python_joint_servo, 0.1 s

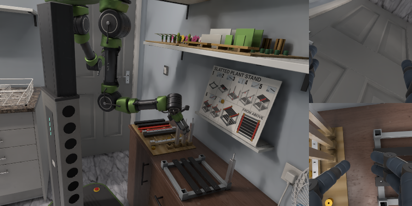R joints 58 -9 113 50 -103 53, 384 -468 991, 49 -19 -85, -35 -94 1, 32, tips 0 -25 145, 12 24 147, -12 24 146. L joints 41 36 76 -30 -114 -46, 531 686 1110, 33 34 -88, -94 6 -33, 126, tips 0 75 145, 12 -74 147, -12 -74 147. Torso joints 771. Base. Camera -440 -1066 1471, 66 68 -32, 73 -67 8
right.servo_j([1.018, -0.159, 1.971, 0.880, -1.801, 0.919])
right.gripper.move(0.032)
right.move_thumb(0.000, -0.025, 0.145)
right.move_index(0.012, 0.024, 0.147)
right.move_middle(-0.012, 0.024, 0.146)
left.servo_j([0.715, 0.637, 1.329, -0.523, -1.982, -0.800])
left.gripper.move(0.126)
left.move_thumb(0.000, 0.075, 0.145)
left.move_index(0.012, -0.074, 0.147)
left.move_middle(-0.012, -0.074, 0.147)
torso.move(0.771)
base.move(0.000, 0.000, 0.000)

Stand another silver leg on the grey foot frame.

right.servo_j([0.848, -0.250, 2.060, 0.871, -1.689, 1.021])
right.move_middle(-0.012, 0.023, 0.146)
